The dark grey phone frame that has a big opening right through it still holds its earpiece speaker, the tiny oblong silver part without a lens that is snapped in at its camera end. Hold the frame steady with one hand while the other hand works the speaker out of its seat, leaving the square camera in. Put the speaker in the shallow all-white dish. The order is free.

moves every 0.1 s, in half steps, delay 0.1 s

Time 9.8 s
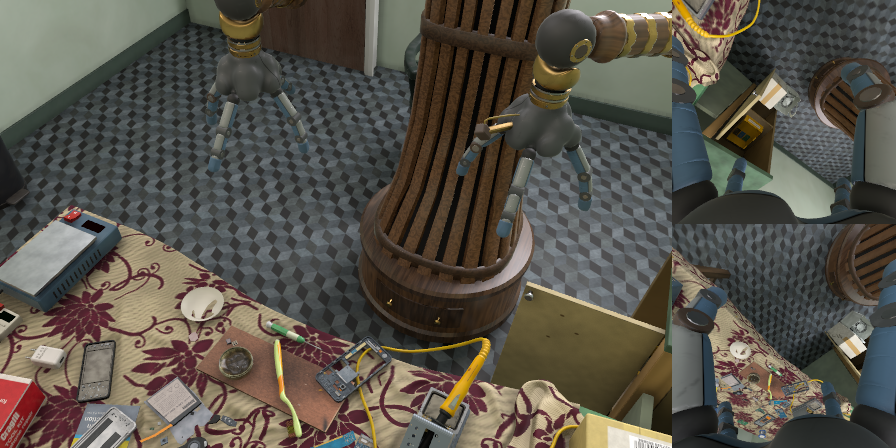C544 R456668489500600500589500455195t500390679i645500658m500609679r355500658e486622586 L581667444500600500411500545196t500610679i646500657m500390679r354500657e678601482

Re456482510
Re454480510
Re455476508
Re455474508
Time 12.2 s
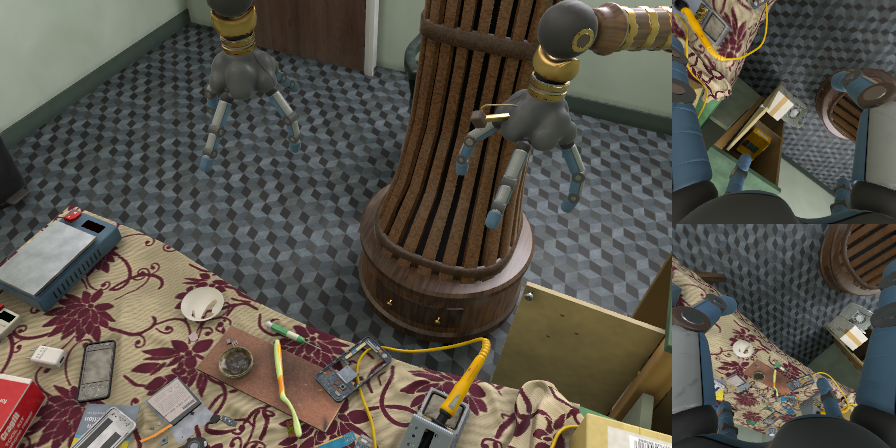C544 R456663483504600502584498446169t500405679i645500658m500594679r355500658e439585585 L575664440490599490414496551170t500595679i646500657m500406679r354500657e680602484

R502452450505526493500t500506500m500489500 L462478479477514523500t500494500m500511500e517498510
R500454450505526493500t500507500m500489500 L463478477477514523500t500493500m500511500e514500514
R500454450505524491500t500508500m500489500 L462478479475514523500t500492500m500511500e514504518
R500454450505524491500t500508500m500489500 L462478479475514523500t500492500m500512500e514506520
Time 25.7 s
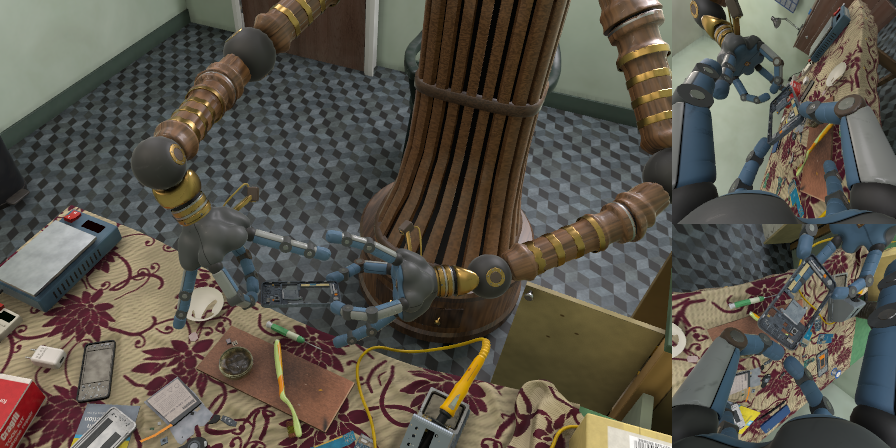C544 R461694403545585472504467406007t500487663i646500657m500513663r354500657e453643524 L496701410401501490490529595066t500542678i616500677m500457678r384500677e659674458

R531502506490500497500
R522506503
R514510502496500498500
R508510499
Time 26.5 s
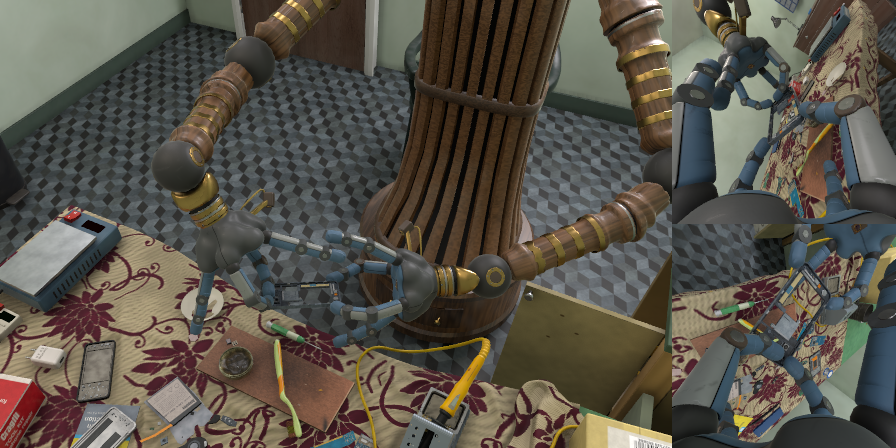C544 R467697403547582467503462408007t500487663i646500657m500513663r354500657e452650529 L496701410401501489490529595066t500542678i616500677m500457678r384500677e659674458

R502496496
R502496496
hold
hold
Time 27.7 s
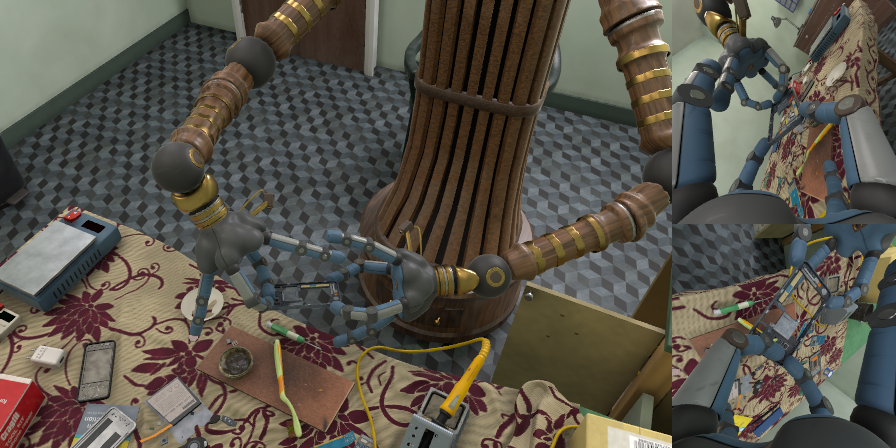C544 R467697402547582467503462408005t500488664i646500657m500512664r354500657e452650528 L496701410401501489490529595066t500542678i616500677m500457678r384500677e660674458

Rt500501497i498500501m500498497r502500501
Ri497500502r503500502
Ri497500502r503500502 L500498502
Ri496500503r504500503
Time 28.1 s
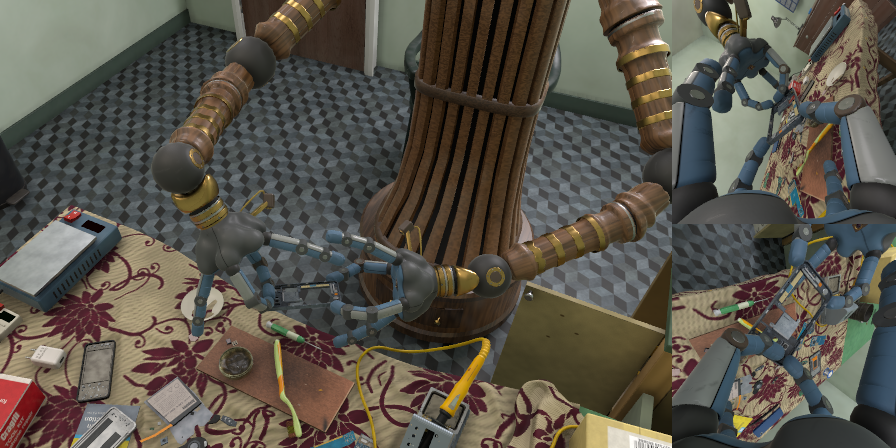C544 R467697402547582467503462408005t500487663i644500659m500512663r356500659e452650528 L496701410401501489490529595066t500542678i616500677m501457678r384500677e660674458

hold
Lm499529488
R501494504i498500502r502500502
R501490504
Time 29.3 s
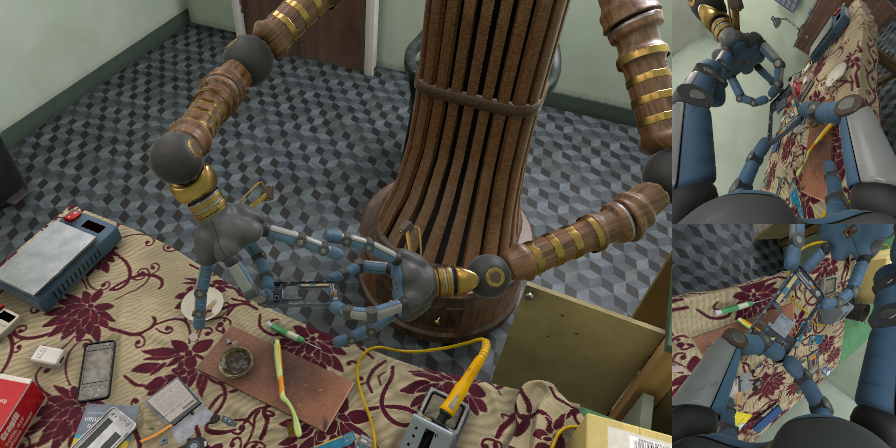C544 R467693404546582467503462408005t500487663i639500663m500512663r361500663e451650529 L496701410401501489490529595066t500542678i616500677m500457678r384500677e659674458

R502498502
R498496502
R492494503
R481494508 L504498502
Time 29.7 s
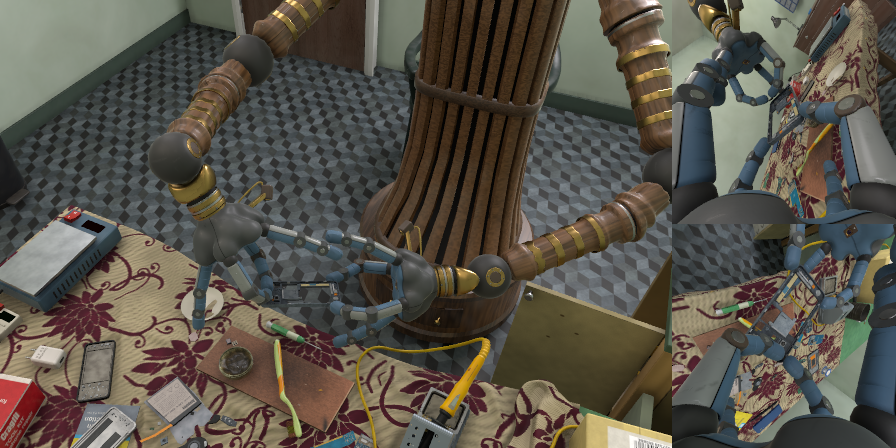C544 R466693403547582467503462408005t500487663i639500663m500512663r361500663e451649529 L496701410401501489490529595066t500542678i616500677m500457678r384500677e659674458

R468494510502498502500 L508498503
R462498515501494506500 L515498506502498500500
R459506521500488512500e493476495 L525500509502496498500
R458518527502484518500 L531506512504494499500
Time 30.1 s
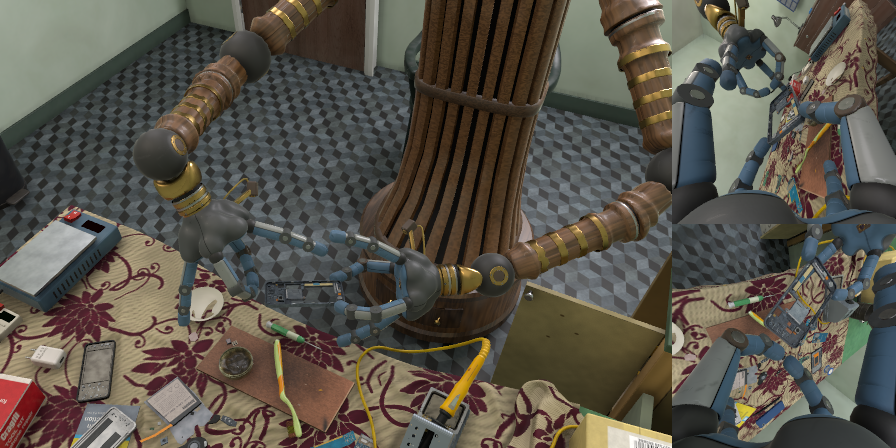C544 R459693406545584469507462408005t500487663i639500663m500512663r361500663e450647529 L499701411401501488489528595066t500542678i616500677m500457678r384500677e661674459

R460524531501480522500 L532512514506490501500
R464530532501476524500 L530524518508484499500
R462532531501476526500 L523532521510480499500
R461532533503476527500 L519536523512478500500
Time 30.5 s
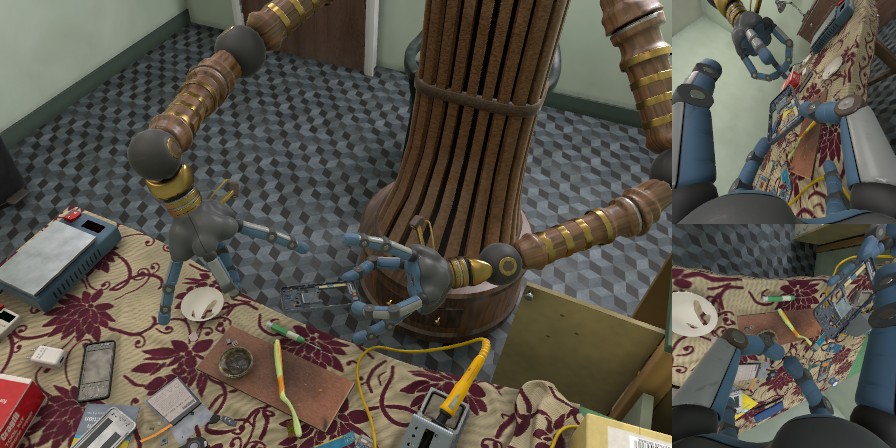C544 R450699412535591476528466410005t500487663i639500663m500512663r361500663e447645531 L506705413402503479480524595066t500542678i616500677m500457678r384500677e668680466

R461534533503476527500 L517538524512478500500
R461534533501476524500 L516538518512478500500
R461532533501476524500e488496513 L515538508514476500500
R461532533503476527500 L515538496514476500500
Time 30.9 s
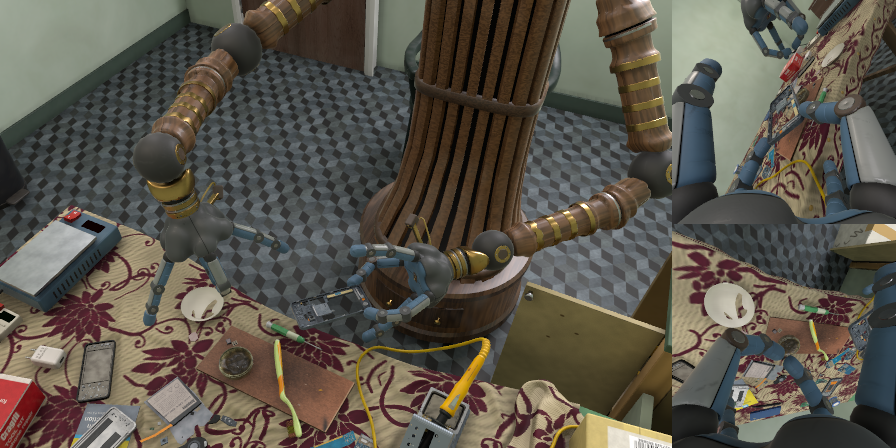C544 R440707420521596482550474418005t500487663i639500663m500512663r361500663e444646535 L509714417407506463464514592066t500542678i616500677m500457678r384500677e669695484

R462532531503476527500 L514536486512476500500
R464536532503478525500 L515536480512476500500
R464534532501478524500 L515536476512476500500
R466536532501478524500 L516534474512478500500
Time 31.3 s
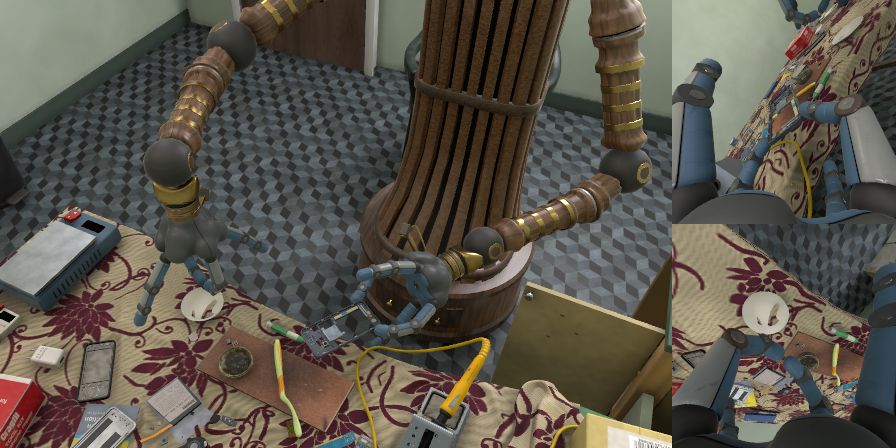C544 R431715427504599486568487428005t500487663i639500663m500512663r361500663e441646540 L513723413415511448448506585066t500542678i616500677m500457678r384500677e663707501

R472542527501480520500 L516534474510480499500
R484548516502484516500 L515530476508484499500
R493554509500490512500e508516501 L512526481506490499500
R497548506499494508500e508514497 L510518487502494500500
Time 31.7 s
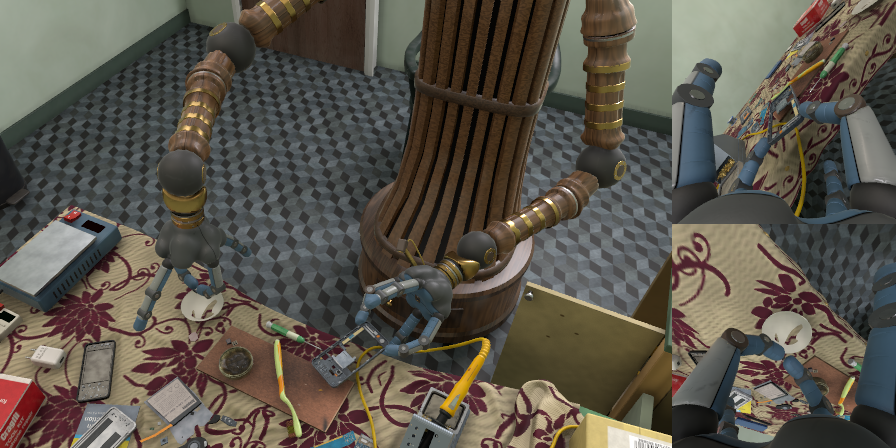C544 R425726431492599487579498439005t500487663i639500663m500512663r361500663e440650545 L516730406423516438438500578066t500542678i616500677m500457678r384500677e655713511

R499532504 L507510493
R502516502500500502500 L504504497
R504504501500500502500
hold
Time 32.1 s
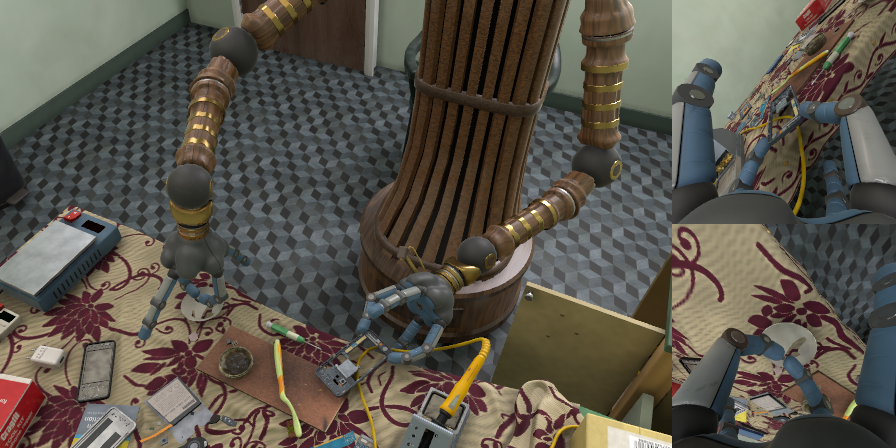C544 R424732431490599486580500440005t500487663i639500663m500512663r361500663e441653545 L517733404424516437436500577066t500542678i616500677m500457678r384500677e653713513

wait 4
R502496500
hold
hold
hold
R502502502 L504504501
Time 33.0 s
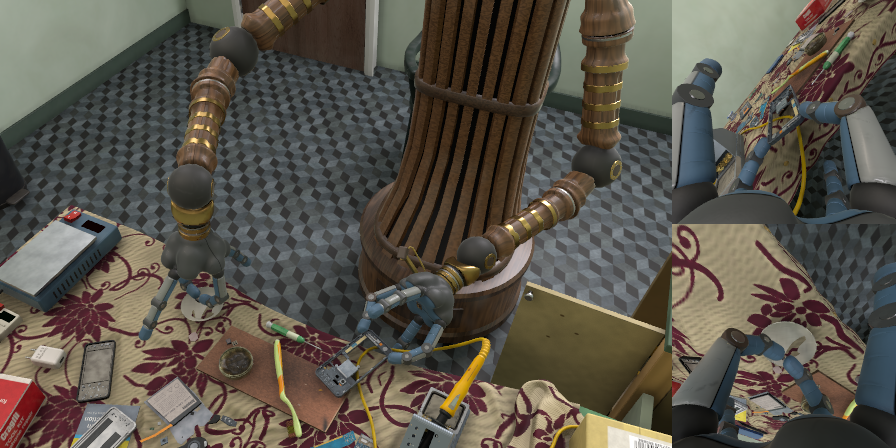C544 R424732431490598486580500440005t500487663i639500663m500512663r361500663e441653545 L517733404424516437436500577066t500542678i616500677m500457678r384500677e653713513

R502506502 L504510499
R502512502 L504516499
R504514501 L504518499
R504514501 L502512498
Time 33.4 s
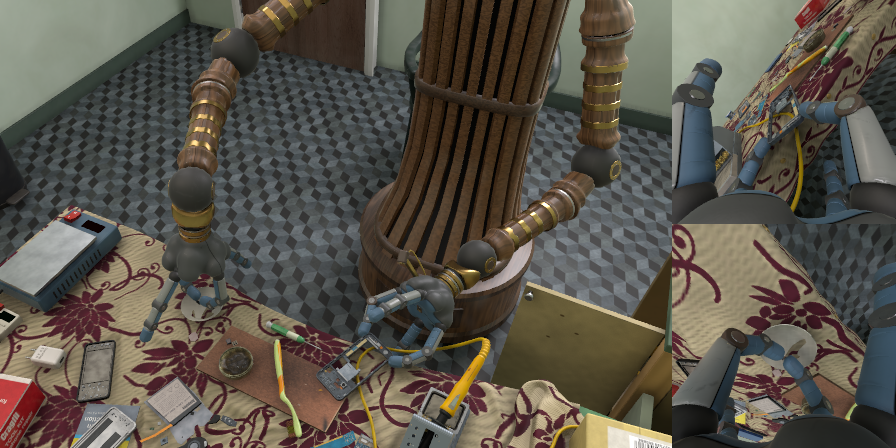C544 R424735431490598486580500440005t500487663i639500663m500512663r361500663e441654545 L517736404424516437436500577066t500542678i616500677m500457678r384500677e652713513

R502510502 L502506500
R502506502 L502502500502498498500
R502502502
L502498502500500500500
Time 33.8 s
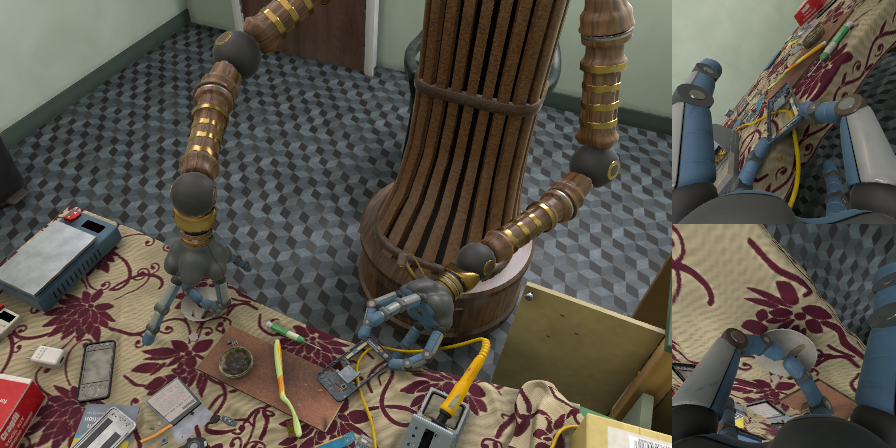C544 R425737431490598486580500440005t500487663i639500663m500512663r361500663e442655545 L517737404424517437436499577066t500542678i616500677m500457678r384500677e651714513

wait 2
Rt500501499 Lt500485494m500522491
Rt500501500m500499500 Lt500495499m500508498
Rt500499500m500501500 Lt500501500m500499500
Rt500498500m500502500 Lt500501500m500499500
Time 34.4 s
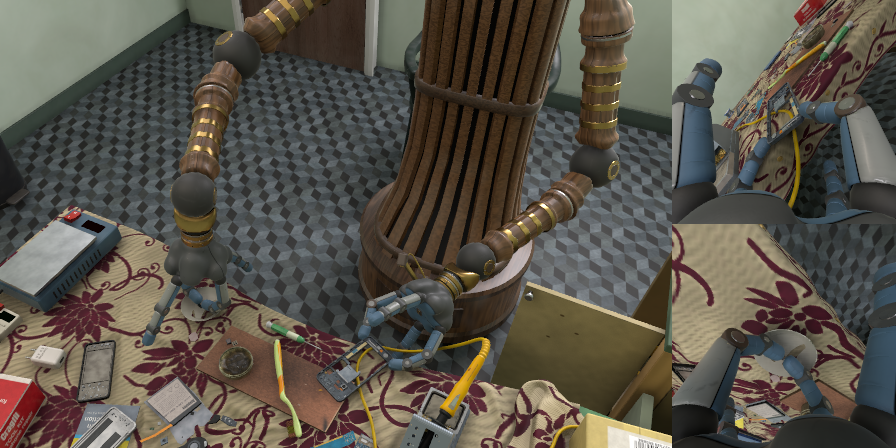C544 R425737431490598486580500440005t500487663i639500663m500512663r361500663e442655545 L517737404424517437436499577066t500543678i616500677m500457678r384500677e651714513

Rt500497500m500503500 Lt500502500m500498500
Ri502500499r498500499 Lt500502500m500498500
Lt500506500i506500497m500495500r494500497
Rt500499500i501500499r499500499 Lt500509500i517500491m500491500r484500491
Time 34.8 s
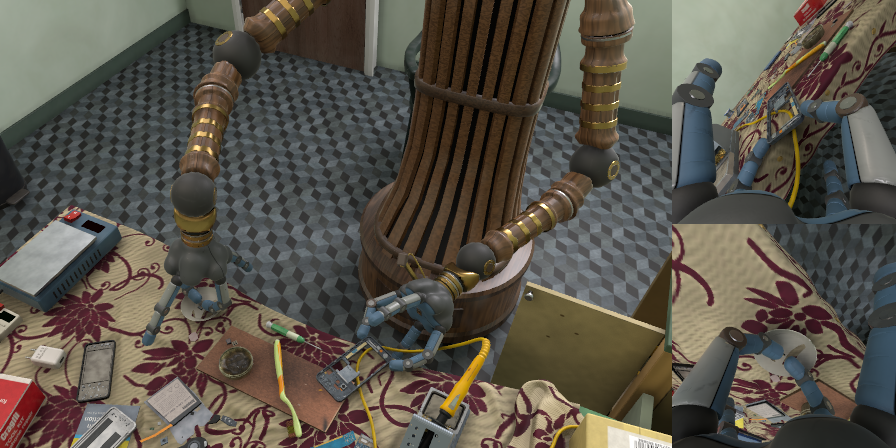C544 R425737431490598486580500440011t500485663i641500662m500515663r359500662e442655545 L517737404424517437436499577073t500546679i616500677m500454679r384500677e651714513

Li520500488r483500491
Li520500487r483500490
Li514500490r485500490
Lt500501500i510500492r488500490
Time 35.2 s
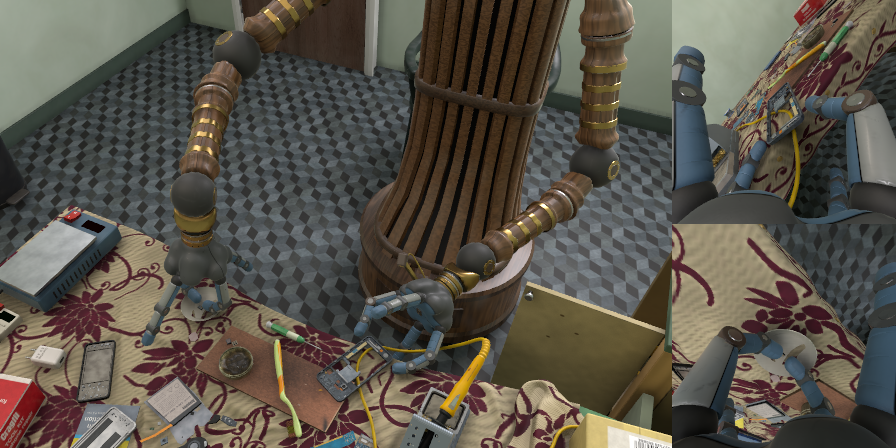C544 R425737431490598486580500440012t500484663i641500662m500515663r359500662e442655545 L517737404424517437436500577089t500554679i635500667m500446679r367500668e651714513

Li506500495r491500493
R502492500
R502484502 Li504500496
R503468506i502500498r498500498 L505496505i502500498r499500499
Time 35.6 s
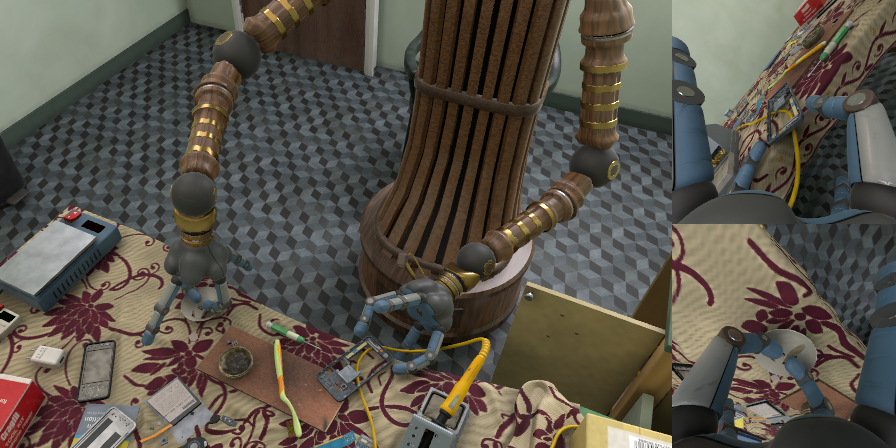C544 R425737431490598486580500440012t500484663i641500662m500515663r359500662e442655545 L517737404424517437436500577090t500555679i644500660m500445679r355500658e651714513

R507452511i504500497r496500497 L511490507
R512434520i504500497r496500497e478476513 L520480515i503500497
R515422526i503500498r497500498 L527470524e536496503
R514418530i501500499r499500499 L538458531e552492505
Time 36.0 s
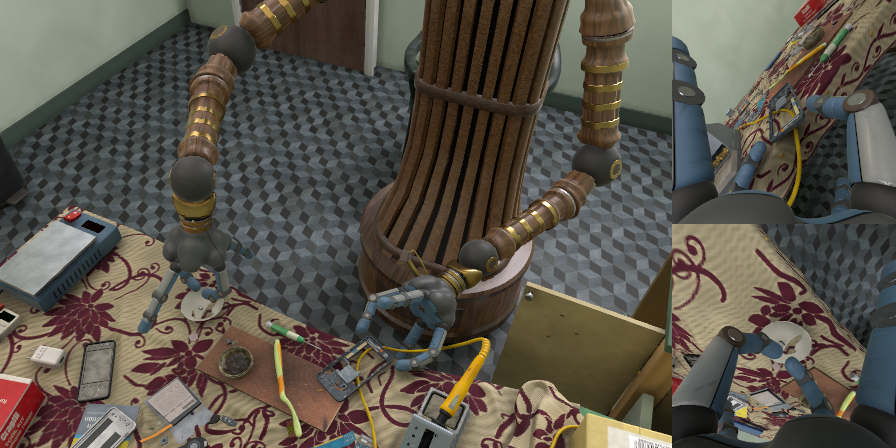C544 R426727434489598486580500440012t500484663i645500659m500515663r355500659e439652548 L519735405424516437436499577090t500555679i644500660m500445679r354500658e654714515

R516424530 L547450538e564488506
R513444524 L549448541e565486509
R508464515i502500498r498500498 L545452538e557484509
R507482507 L535464529
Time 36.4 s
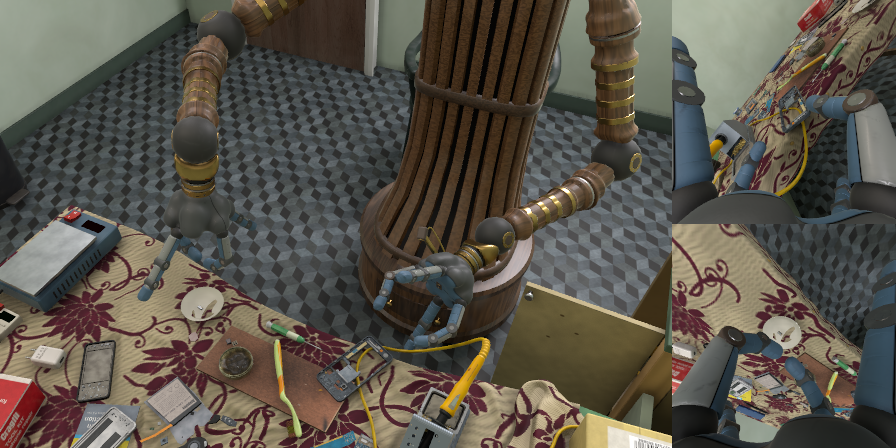C544 R429711440489598486580500440012t500484663i644500660m500515663r356500660e433647555 L530724414425517436435500576090t500555679i644500660m500445679r354500657e670711519

Ri503500497r497500497 L522476517
L509488509
hold
hold
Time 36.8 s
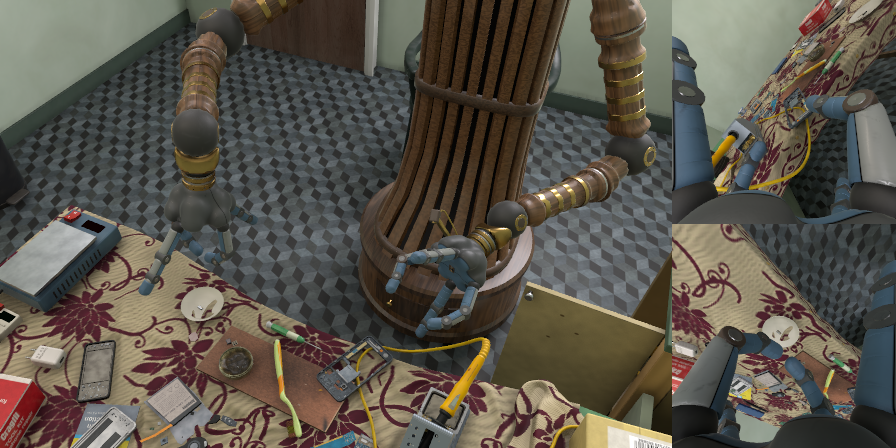C544 R429710440489598486580500440012t500484663i644500660m500515663r356500660e433646554 L533720417424517437436499577090t500555679i644500660m500445679r354500657e674710519

hold
hold
hold
hold
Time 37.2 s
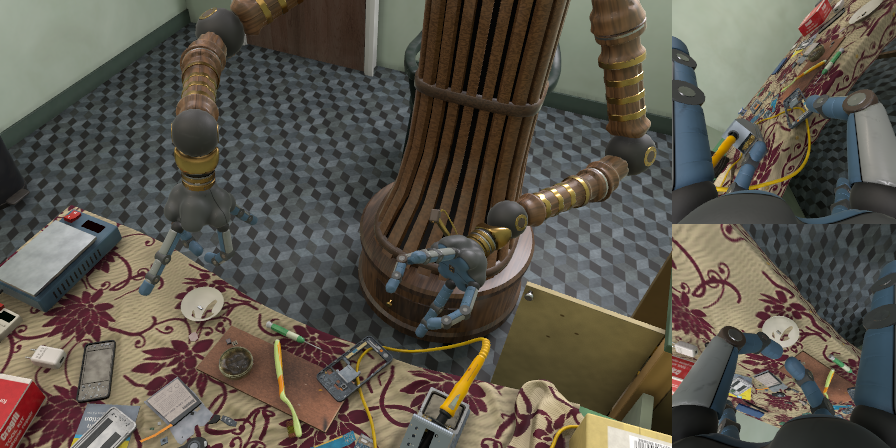C544 R429710440490598486580500440012t500484663i643500660m500515663r357500660e433646554 L533720417424517437436499577090t500555679i644500660m500445679r354500657e674710519

hold
hold
hold
hold
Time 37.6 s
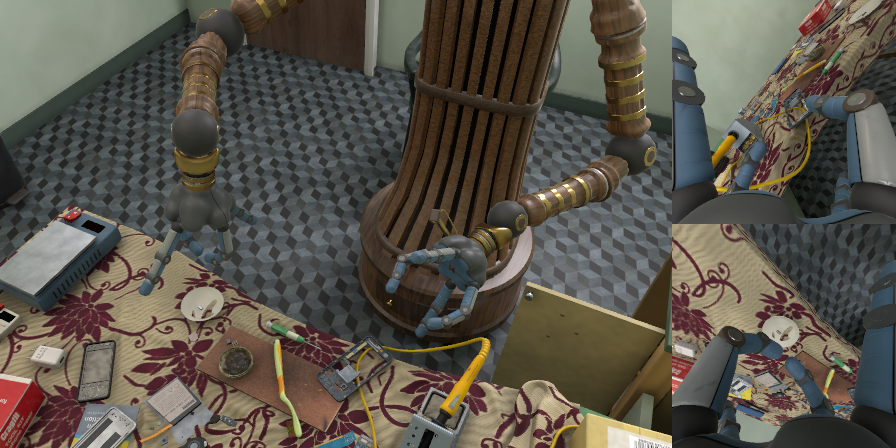C544 R429710440490598486580500440012t500484663i643500660m500515663r357500660e433646554 L533720417424517437436499577090t500555679i644500660m500445679r354500657e674710519

done
